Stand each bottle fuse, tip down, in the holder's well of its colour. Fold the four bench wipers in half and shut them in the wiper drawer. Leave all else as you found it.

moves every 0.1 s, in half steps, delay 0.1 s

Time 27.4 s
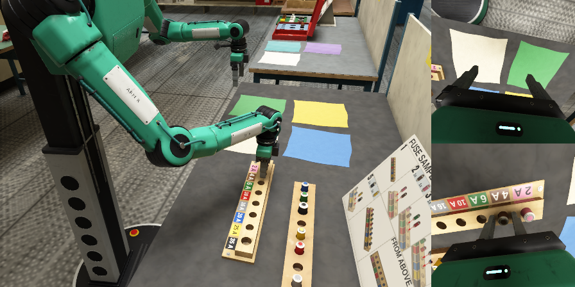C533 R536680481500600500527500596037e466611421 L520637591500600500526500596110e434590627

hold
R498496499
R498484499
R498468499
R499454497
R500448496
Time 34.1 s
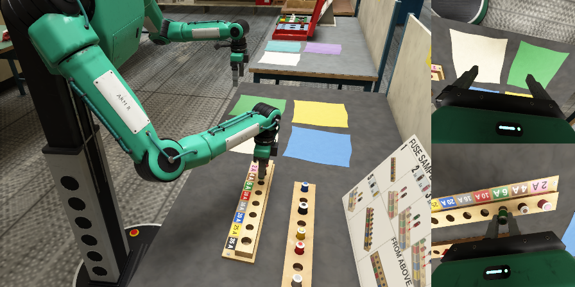C533 R533672468500600500526500596020e462612408 L520637591500600500526500596110e434590627

R498508499
R499510497
R497510496
R498508499
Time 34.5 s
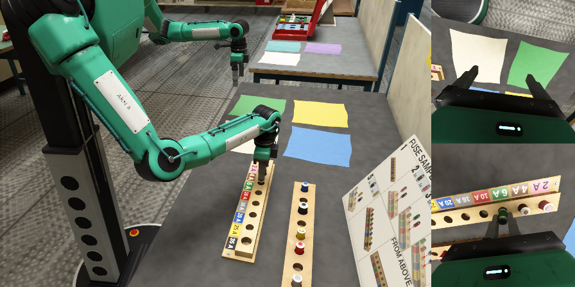C533 R533674468500600500526500596020e461612409 L520637591500600500526500596110e434590627

R498508499
R498510499
R496510498
R496510498
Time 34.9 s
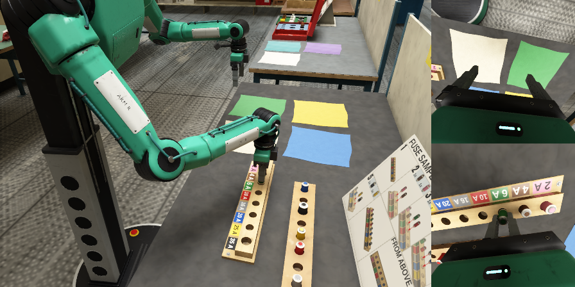C533 R533677468500600500527500596020e461613409 L520637591500600500526500596110e434590627

R499508497
R499508497
R498508499
R498508499
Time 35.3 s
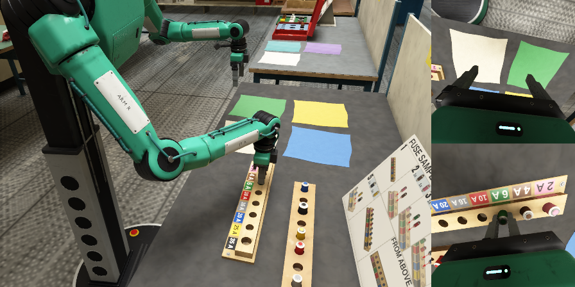C533 R533679468500600500526500596020e461613410 L520637591500600500526500596110e434590627

R498504499
R498498499
hold
hold
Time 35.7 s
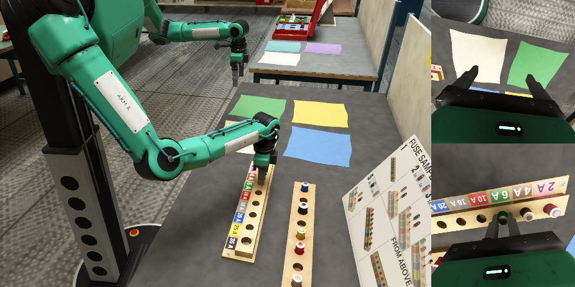C533 R533680468500600500526500596020e461613410 L520637591500600500526500596110e434590627

hold
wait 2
R499498497500500500517
hold
hold
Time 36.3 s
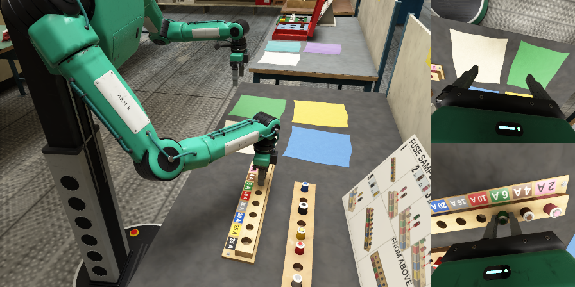C533 R533680468500600500526500596037e461613410 L520637591500600500526500596110e434590627

hold
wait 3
R496482498
R496466498502502501500
R497452496
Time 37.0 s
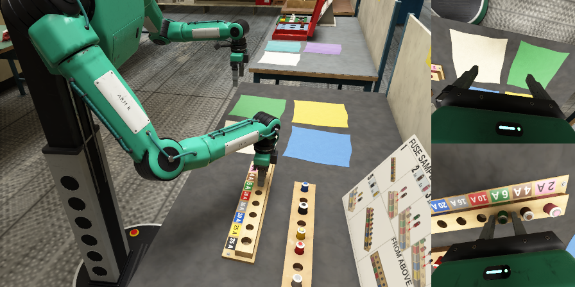C533 R533677468500600500527500596037e461613409 L520637591500600500526500596110e434590627

R498448490
R504456475
R508470457
R513484439
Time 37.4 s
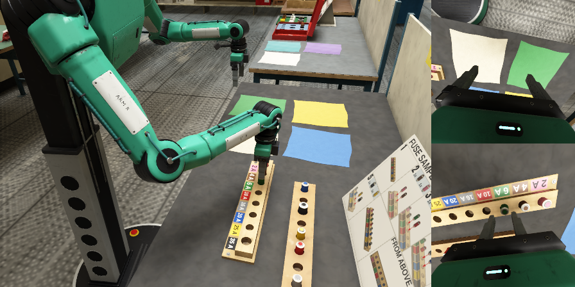C533 R534668465500600500527500596037e461611405 L520637591500600500526500596110e434590627

R514494429
R515500427
R515500427
R515500427
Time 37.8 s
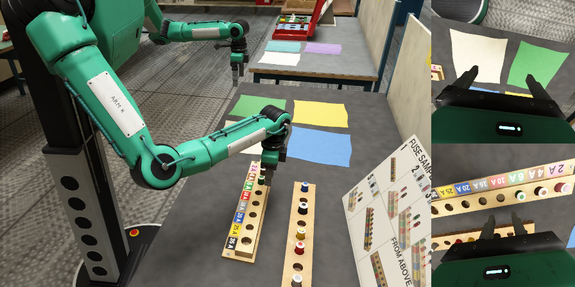C533 R538667450500600500527500596037e461609396 L520637591500600500526500596110e434590627

R513498426e499484459
R513498426e500484460
R516498425e500484464
R515500427
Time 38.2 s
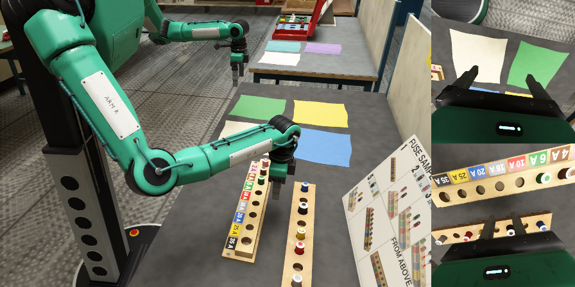C533 R541667434500600500527500596037e460606387 L520637591500600500526500596110e434590627

R515500427
R515500427
R515498427
R513498426
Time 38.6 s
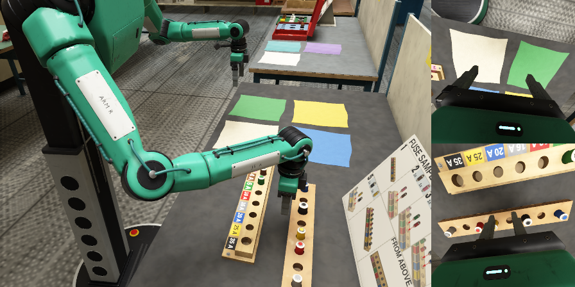C533 R545667419499600501527500596037e460603381 L520637591500600500526500596110e434590627

R515498427
R517502428
R513508435
R509522448
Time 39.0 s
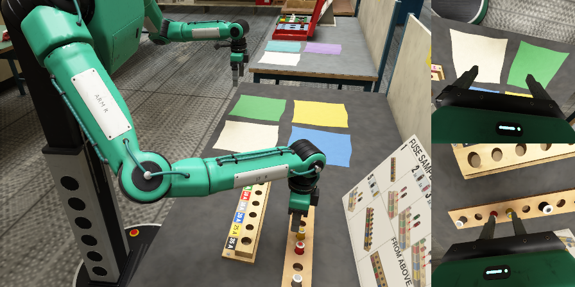C533 R549668404499600501527500596037e460600377 L520637591500600500526500596110e434590627

R507536465
R502546483
R500550496
R497542501
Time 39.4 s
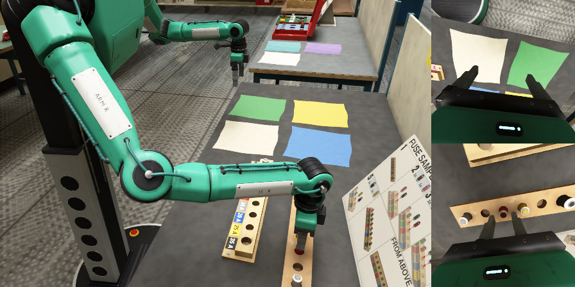C533 R550676397499600501527500596037e461601379 L520637591500600500526500596110e434590627

R497530501
R498516499
R498504499501500498500
hold
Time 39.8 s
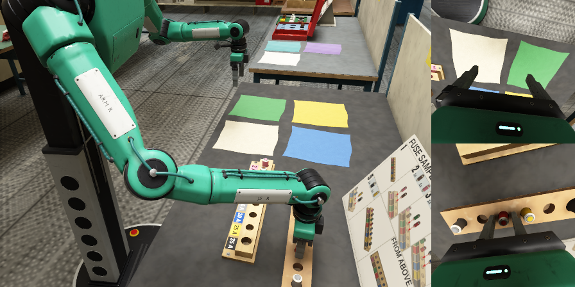C533 R550682398499600500527500596037e462602381 L520637591500600500526500596110e434590627

hold
R496498498500500500495
hold
R498500499500500500495
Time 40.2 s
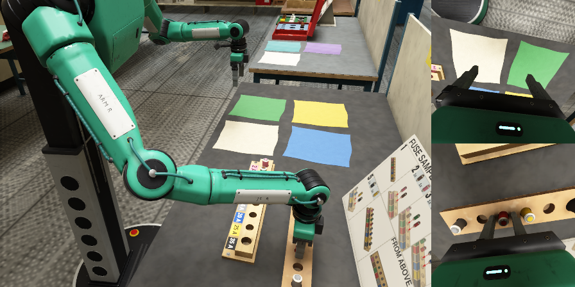C533 R550682398500600501527499596032e461602381 L520637591500600500526500596110e434590627

hold
R498498499500500500495
hold
R498498499500500500495
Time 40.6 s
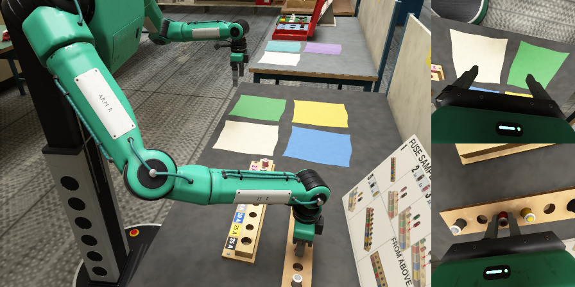C533 R550682398500600501527499596022e462602381 L520637591500600500526500596110e434590627

hold
R498498499500500500495
hold
R498498499500500500495
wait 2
R497482501
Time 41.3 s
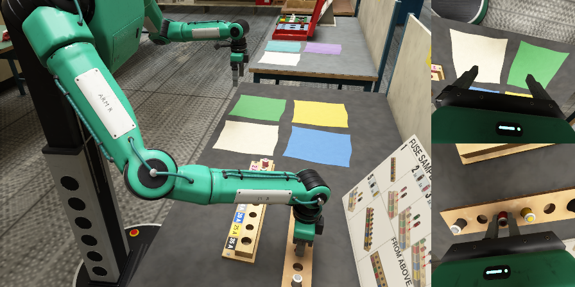C533 R550682398499600501527500596020e462602381 L520637591500600500526500596110e434590627

R497464501
R496448498e497486476
R496440500501500498500
R494438508
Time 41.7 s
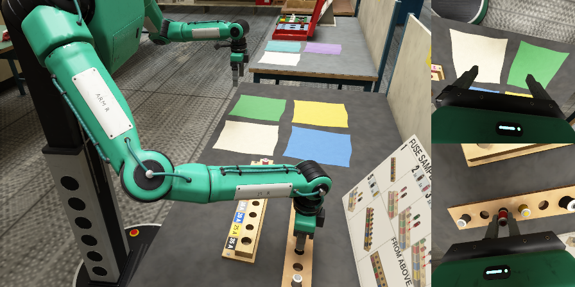C533 R550672398500600500527499596020e460600376 L520637591500600500526500596110e434590627

R490446520500500500500
R485462537
R480478553
R475490566
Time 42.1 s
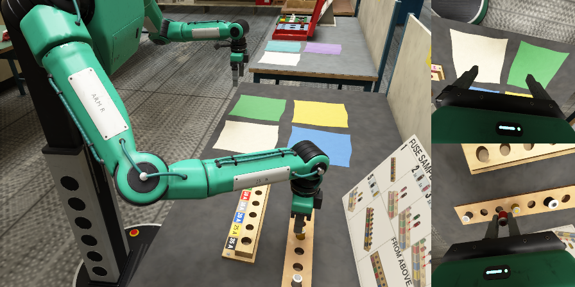C533 R547664405500600500527500596020e459600376 L520637591500600500526500596110e434590627

R473496570
R472500573
R472500571
R472498571
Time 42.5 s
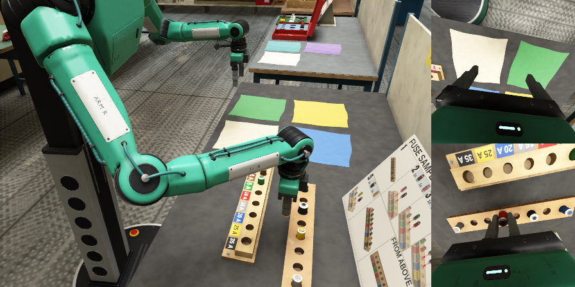C533 R542664421500600500527500596020e457604380 L520637591500600500526500596110e434590627

R472498571
R472498571
R472500573
R472498571
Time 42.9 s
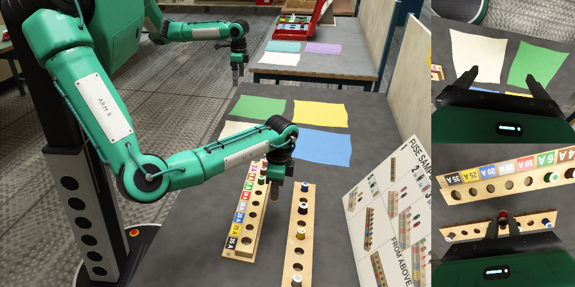C533 R536664436500600500527500596020e457608387 L520637591500600500526500596110e434590627

R474498572e506510532
R473498570
R475502566
R480514548
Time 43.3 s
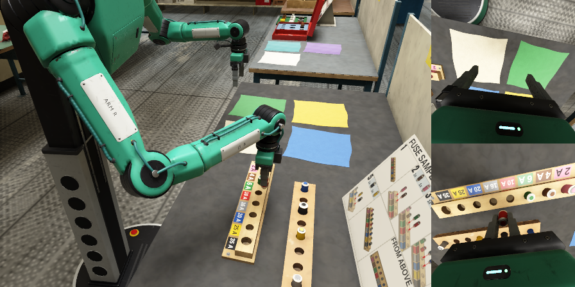C533 R531664452500600500527500596020e457611394 L520637591500600500526500596110e434590627

R487526529
R494532512
R497528501
R497516496
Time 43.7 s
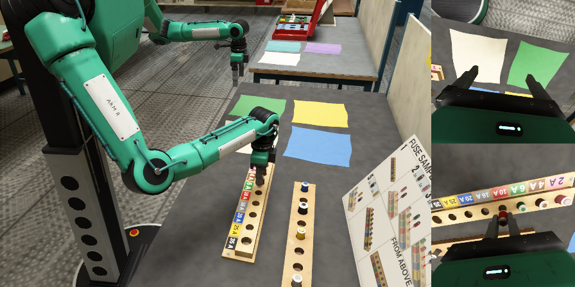C533 R529670456500600500527500596020e456613398 L520637591500600500526500596110e434590627

hold
R498498499
hold
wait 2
R499500497
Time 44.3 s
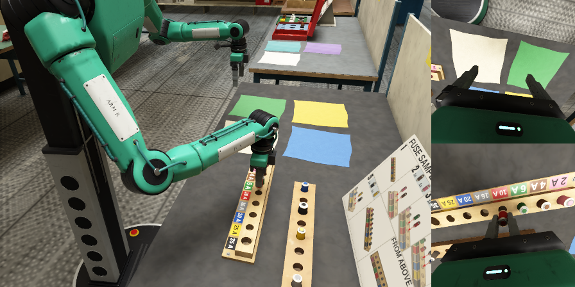C533 R529671456500600500527500596020e456613398 L520637591500600500526500596110e434590627

R499502497
R496504498
R496508498498498499500
R496510498
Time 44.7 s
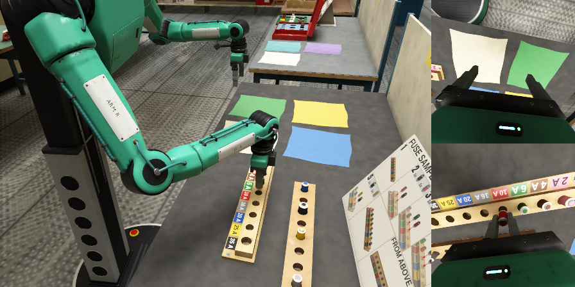C533 R529673456500600500527500596020e456613398 L520637591500600500526500596110e434590627

R498508499
R498510499
R496510498
R496510498
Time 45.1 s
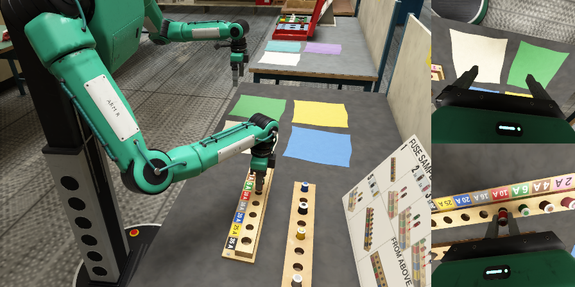C533 R529675456500600499526500596020e456613399 L520637591500600500526500596110e434590627

R498510499
R498510499
R498508499
R497510496
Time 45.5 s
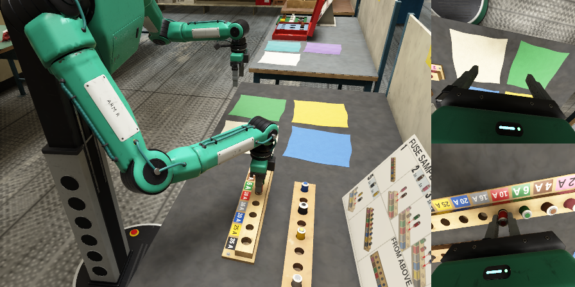C533 R529677456500600500526500596020e455613399 L520637591500600500526500596110e434590627

R497510496
R498510499
R498508499
R498508499
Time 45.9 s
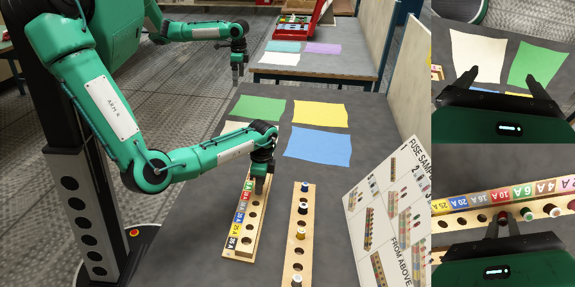C533 R529680456500600500526500596020e455614400 L520637591500600500526500596110e434590627

R498506499
R498506499
R498498499
hold
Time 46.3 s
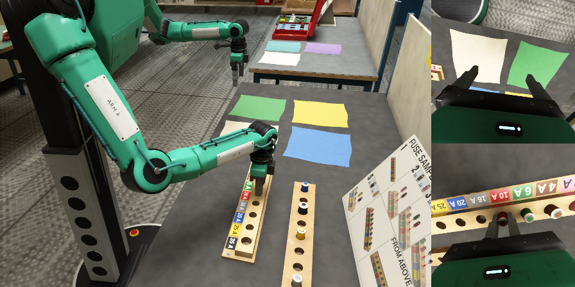C533 R529680456501600499526500596020e455614400 L520637591500600500526500596110e434590627

hold
hold
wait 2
R497498496500500500517
hold
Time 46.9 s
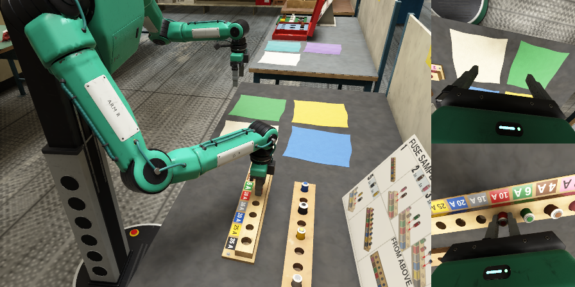C533 R529681456500600499526500596020e455614400 L520637591500600500526500596110e434590627

hold
hold
hold
hold
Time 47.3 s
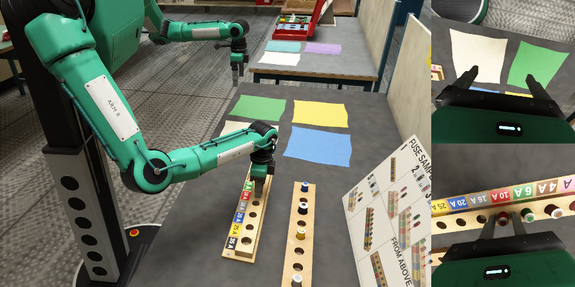C533 R529680455500600499526501596037e455614400 L520637591500600500526500596110e434590627

R498484499
R498468499
R499452497502500501500
R499446493
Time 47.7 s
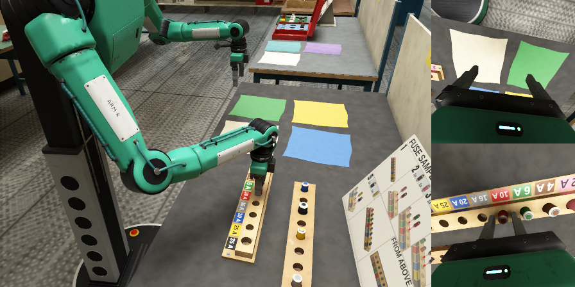C533 R529676456500600500526500596037e455613399 L520637591500600500526500596110e434590627

R501452480
R504464466
R508480446
R510492433
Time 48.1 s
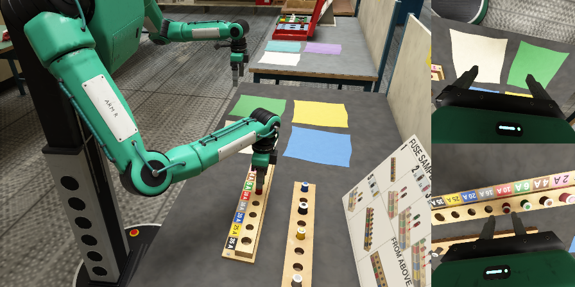C533 R530667450500600500526500596037e455611393 L520637591500600500526500596110e434590627

R509498426
R510498429
R510500429
R510500429
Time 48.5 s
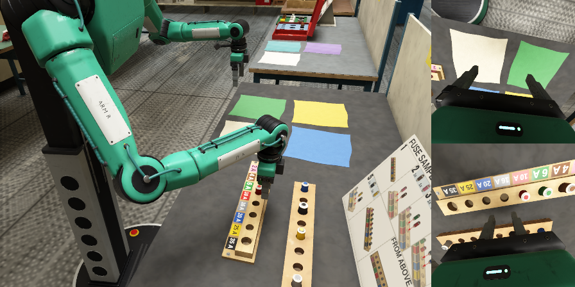C533 R533667435500600500526500596037e453609385 L520637591500600500526500596110e434590627

R510500429
R511498427e497480462
R509498426
R508498428
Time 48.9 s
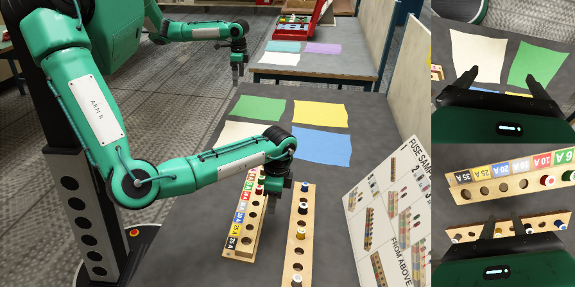C533 R536667420500600500526500596037e452605377 L520637591500600500526500596110e434590627

R510500429
R510500429
R510500429
R510498429
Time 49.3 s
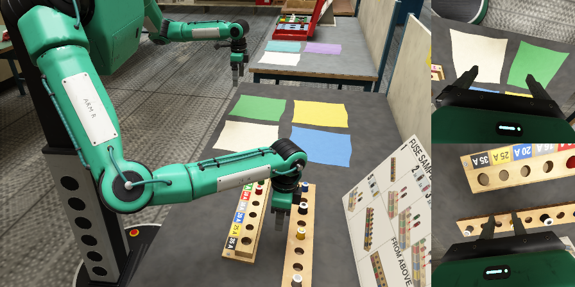C533 R538667405499600500526500596037e451602371 L520637591500600500526500596110e434590627

R510498429
R511498427
R511498429
R510500429
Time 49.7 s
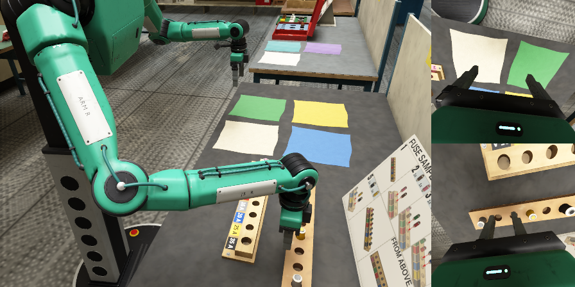C533 R541667389500600500526500596037e451599367 L520637591500600500526500596110e434590627

R508502432
R508506437
R507522452
R502538470
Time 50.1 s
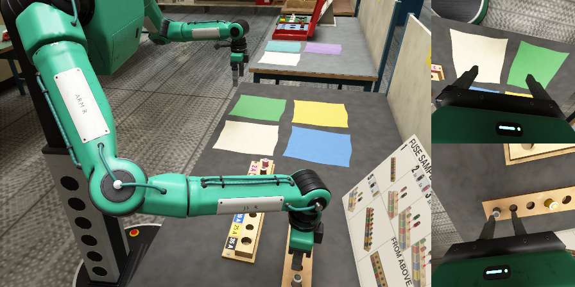C533 R543669375500600500526500596037e452596365 L520637591500600500526500596110e434590627

R500548487
R499548497
R497542501
R498530499
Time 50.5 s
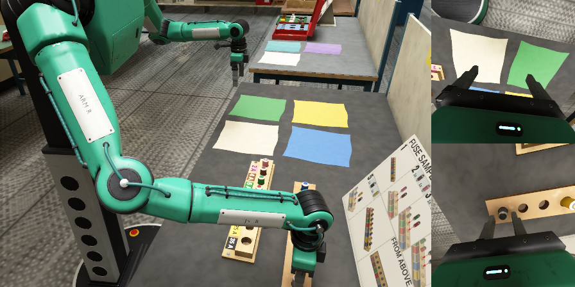C533 R544679373499600500526500596037e454598369 L520637591500600500526500596110e434590627

R498514499
hold
R497498501
hold
hold
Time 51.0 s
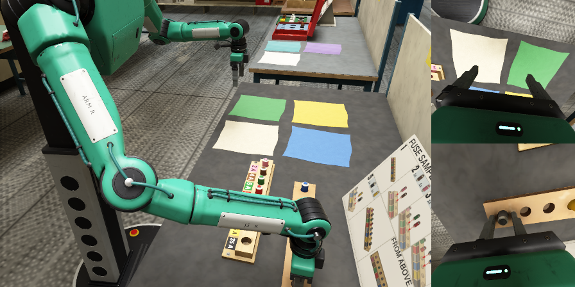C533 R544682373500600500526500596037e455599370 L520637591500600500526500596110e434590627

hold
R498498499501500498495
hold
R496498498500500500495
hold
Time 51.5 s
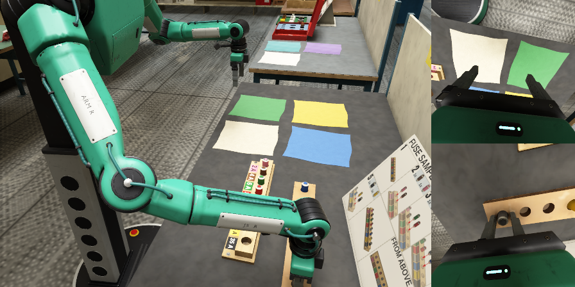C533 R544682373500600500526500596028e454599370 L520637591500600500526500596110e434590627

R498498499500502500495
hold
R497498501500500500495
hold
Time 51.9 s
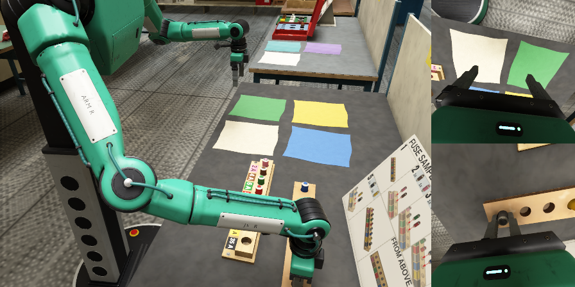C533 R544682373500600500527500596021e454599370 L520637591500600500526500596110e434590627

R498500499500500500495
hold
R498500499500500500495
hold
hold
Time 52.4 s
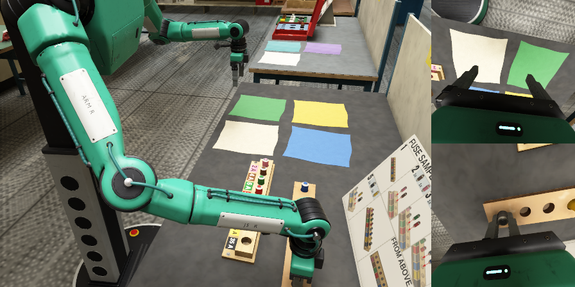C533 R544682373500600500527500596020e455599370 L520637591500600500526500596110e434590627

R498482499
R498464499
R498446499e495484475
R496438503e493482474
R495438511e492486480
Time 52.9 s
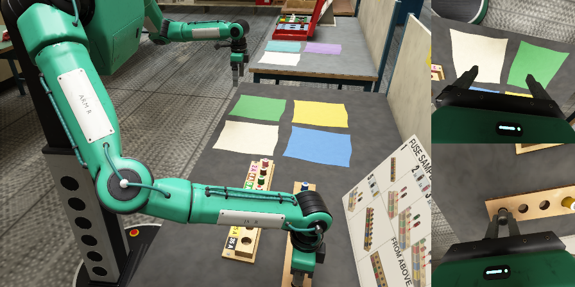C533 R544674373500600500527500596020e453596365 L520637591500600500526500596110e434590627

R492448525e493492487
R487464543
R483480559
R481492571
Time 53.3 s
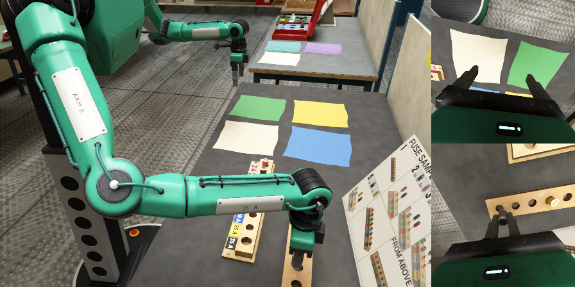C533 R542664379500600500527500596020e450596364 L520637591500600500526500596110e434590627

R481498576
R480500578
R478498574
R480498575
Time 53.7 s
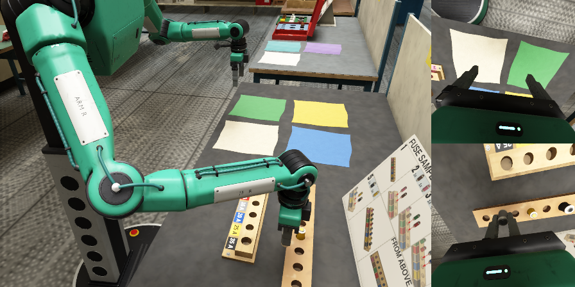C533 R538664396500600500527500596020e449600368 L520637591500600500526500596110e434590627

R480498575
R479498577
R479498577
R480498575
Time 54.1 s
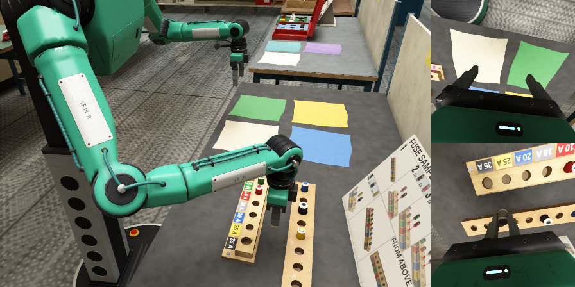C533 R534664412500600500527500596020e449605373 L520637591500600500526500596110e434590627

R480498575
R479500577
R480500575
R480498575
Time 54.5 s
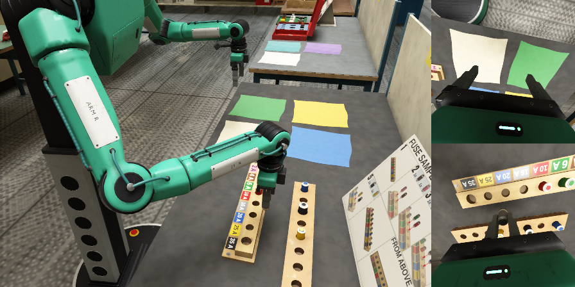C533 R529664429500600500527500596020e450609381 L520637591500600500526500596110e434590627

R481500571e510512534
R484514553
R491526531
R494532512
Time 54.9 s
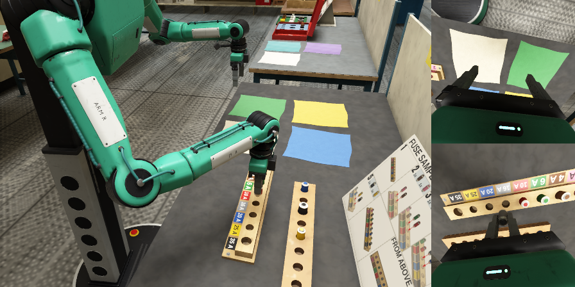C533 R526666442500600500527500596020e451611387 L520637591500600500526500596110e434590627

R496528503
R497518496
hold
hold
